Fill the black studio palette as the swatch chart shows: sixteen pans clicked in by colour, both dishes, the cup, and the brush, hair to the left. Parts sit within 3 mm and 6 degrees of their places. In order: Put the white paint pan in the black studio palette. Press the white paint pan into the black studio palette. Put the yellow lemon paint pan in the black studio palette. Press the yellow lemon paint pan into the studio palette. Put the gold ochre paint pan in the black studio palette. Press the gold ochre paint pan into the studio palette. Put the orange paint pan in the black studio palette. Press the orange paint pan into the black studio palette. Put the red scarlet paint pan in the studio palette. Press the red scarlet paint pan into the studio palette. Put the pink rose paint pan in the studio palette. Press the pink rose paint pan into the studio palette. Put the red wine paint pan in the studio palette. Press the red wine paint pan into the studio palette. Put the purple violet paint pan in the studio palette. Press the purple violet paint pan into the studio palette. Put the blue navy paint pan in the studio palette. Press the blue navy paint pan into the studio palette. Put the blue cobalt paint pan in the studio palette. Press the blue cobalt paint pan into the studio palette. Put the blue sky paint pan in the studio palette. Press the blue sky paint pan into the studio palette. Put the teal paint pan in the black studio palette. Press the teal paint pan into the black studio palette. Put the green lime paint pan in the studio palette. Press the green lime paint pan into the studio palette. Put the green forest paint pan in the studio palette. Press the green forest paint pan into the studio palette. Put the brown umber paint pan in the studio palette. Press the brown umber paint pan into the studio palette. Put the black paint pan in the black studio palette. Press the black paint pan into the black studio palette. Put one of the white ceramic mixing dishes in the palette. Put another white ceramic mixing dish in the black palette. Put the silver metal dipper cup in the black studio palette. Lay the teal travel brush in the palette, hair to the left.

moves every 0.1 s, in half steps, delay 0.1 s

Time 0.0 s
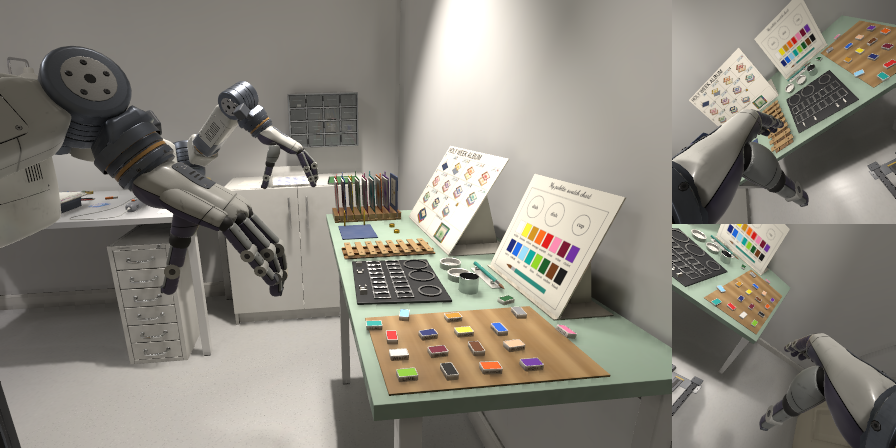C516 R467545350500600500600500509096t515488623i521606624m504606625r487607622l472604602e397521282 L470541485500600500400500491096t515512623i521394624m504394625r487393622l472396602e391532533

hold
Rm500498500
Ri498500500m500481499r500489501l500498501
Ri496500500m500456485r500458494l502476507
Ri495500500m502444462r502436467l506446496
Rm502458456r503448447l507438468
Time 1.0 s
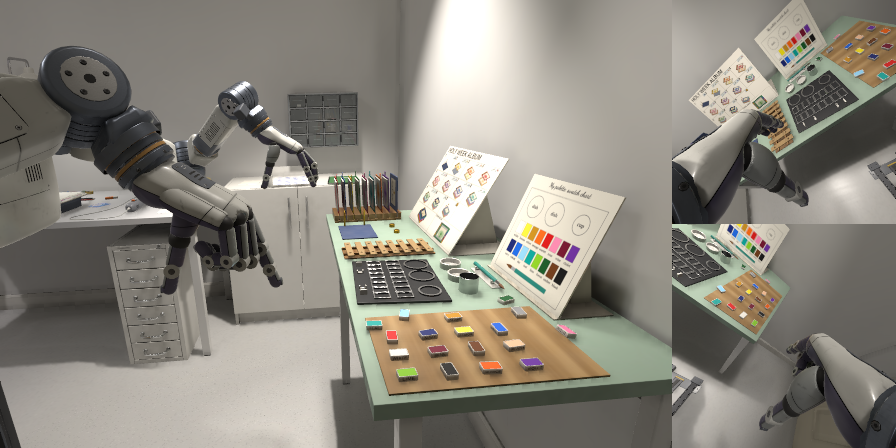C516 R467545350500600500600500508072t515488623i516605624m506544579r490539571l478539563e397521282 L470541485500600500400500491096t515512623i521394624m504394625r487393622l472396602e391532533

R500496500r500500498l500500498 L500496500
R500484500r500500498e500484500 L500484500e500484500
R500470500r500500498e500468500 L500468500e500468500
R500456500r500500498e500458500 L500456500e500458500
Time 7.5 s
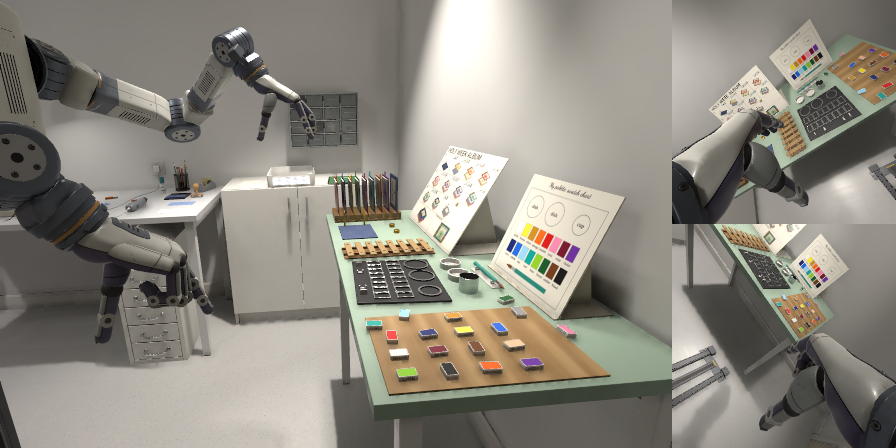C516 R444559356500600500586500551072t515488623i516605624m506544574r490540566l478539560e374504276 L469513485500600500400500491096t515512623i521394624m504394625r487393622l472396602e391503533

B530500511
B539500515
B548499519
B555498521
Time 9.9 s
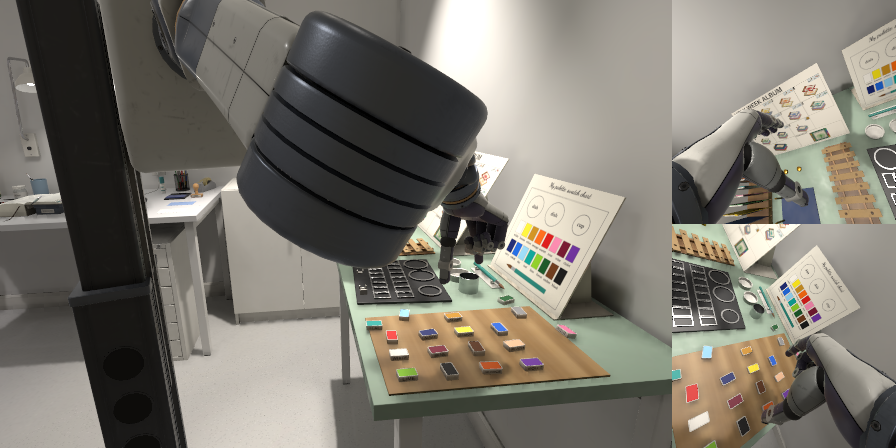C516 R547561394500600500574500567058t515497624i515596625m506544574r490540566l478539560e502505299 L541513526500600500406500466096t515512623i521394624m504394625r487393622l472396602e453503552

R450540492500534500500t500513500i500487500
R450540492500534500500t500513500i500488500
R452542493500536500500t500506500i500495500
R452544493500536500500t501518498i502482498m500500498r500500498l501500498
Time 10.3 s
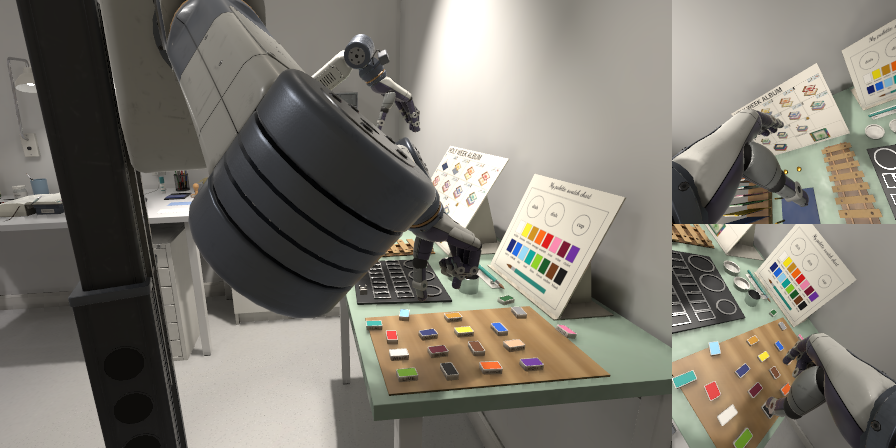C516 R538570392500600500588500548035t515512624i515581625m506544574r490540566l478539560e495512299 L541513526500600500406500466096t515512623i521394624m504394625r487393622l472396602e453503552

R453544492499534499500t500502500i500497500m501500500r500499500l501500500
R453544492499534499500t500502500m500500501r500500501
R459542494500532500500m500500501r500500501l500500501
R467542494499528501500
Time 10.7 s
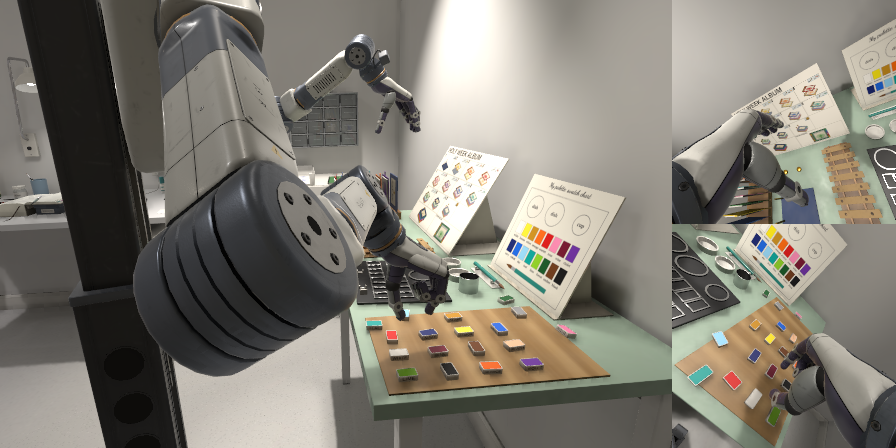C516 R528579391501600500597499524023t515520624i515573625m506544574r490540566l479539559e485523303 L541513526500600500406500466096t515512623i521394624m504394625r487393622l472396602e453503552

R477536495499524501500
R486530498500518500500
R493528499500510500500
R496526499
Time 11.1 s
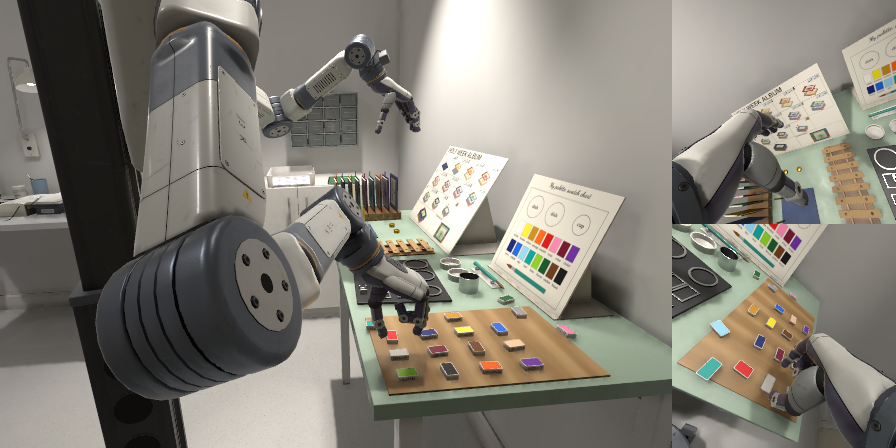C516 R523586390500600501600500506025t515519624i515575625m506544574r490540566l479539560e477530307 L541513526500600500406500466096t515512623i521394624m504394625r487393622l472396602e453503552

R497516500
hold
hold
hold
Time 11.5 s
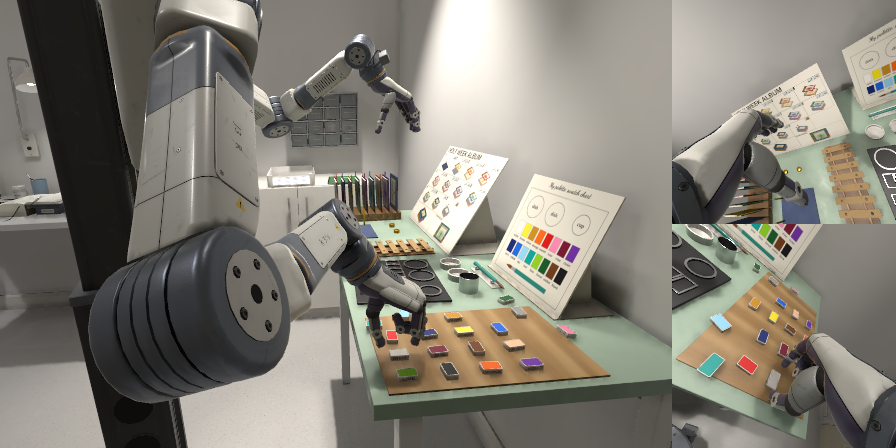C516 R522590390500600500600500505025t515519624i515575625m506544574r490540566l479539560e476532308 L541513526500600500406500466096t515512623i521394624m504394625r487393622l472396602e453503552

R503508500
R506516500e504502504
R504518498499502499500e504504504
R503516500
R500514500
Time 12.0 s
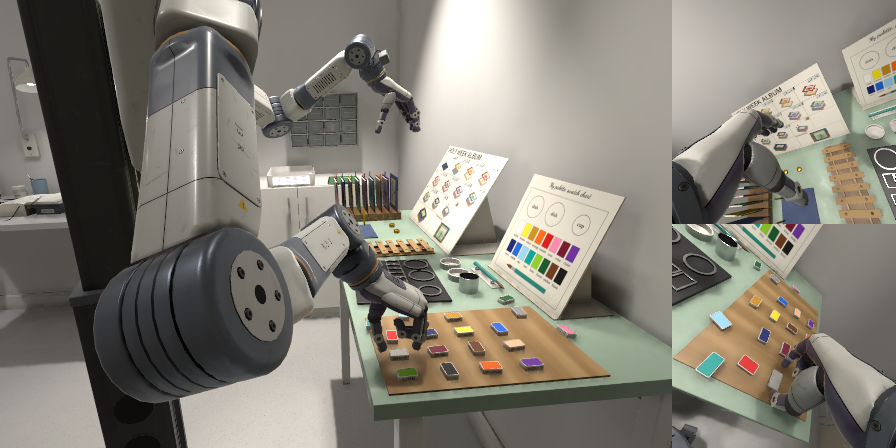C516 R523592389500600500600500504025t515519624i515575625m506544574r490540566l479539560e476532308 L541513526500600500406500466096t515512623i521394624m504394625r487393622l472396602e453503552

R500512500
hold
hold
hold
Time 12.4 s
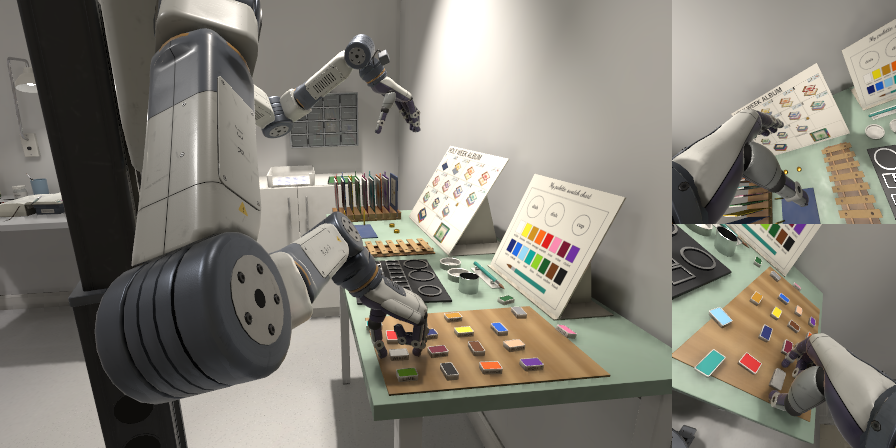C516 R523595389501600499600499504025t515519624i515575625m506544574r490540566l479539560e476533309 L541513526500600500406500466096t515512623i521394624m504394625r487393622l472396602e453503552

R500504500
R500506500
hold
hold
R500502500t500506499i500495499
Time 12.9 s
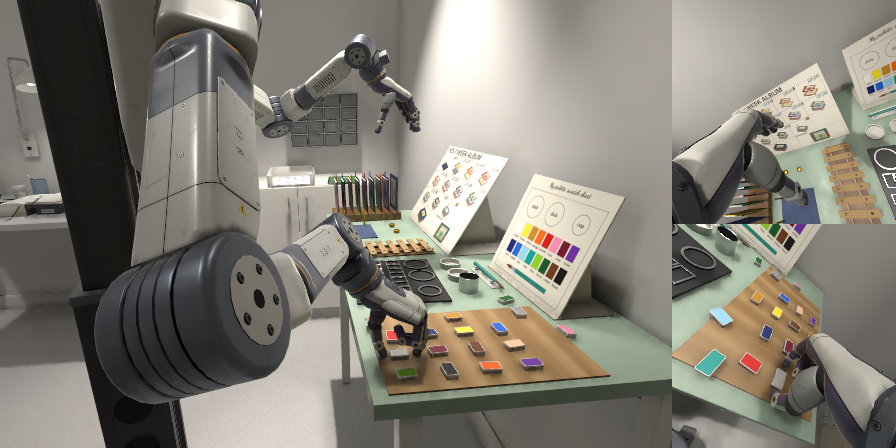C516 R523595389501600500600499504025t515519624i515575625m506544574r490540566l479539560e476533309 L541513526500600500406500466096t515512623i521394624m504394625r487393622l472396602e453503552

R500500500t501518496i502482496m500500497r500500497l500500498
Rt503530492i504472492l501500497
R500498500t503527491i504474491m500500497r500500497
Rt502518495i502482495m500500497r500500497l501501497
